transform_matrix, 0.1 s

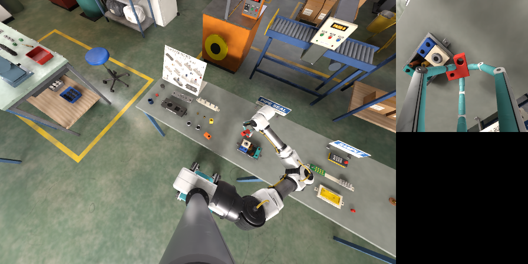R 545 -145 103, 1 1 -100, 98 19 1, 31, tips 0 -22 199, 18 11 199, -19 11 198. Base. Camera 34 19 1064, 32 17 -93, 46 -89 0
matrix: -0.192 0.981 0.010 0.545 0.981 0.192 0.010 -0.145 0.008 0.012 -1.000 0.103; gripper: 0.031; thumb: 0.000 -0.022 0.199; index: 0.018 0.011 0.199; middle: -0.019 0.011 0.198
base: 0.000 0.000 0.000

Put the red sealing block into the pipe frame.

matrix: 0.316 0.949 0.004 0.511 0.949 -0.316 0.003 -0.198 0.004 0.003 -1.000 0.101; gripper: 0.016; thumb: 0.000 -0.008 0.195; index: 0.002 0.000 0.193; middle: -0.002 0.000 0.192
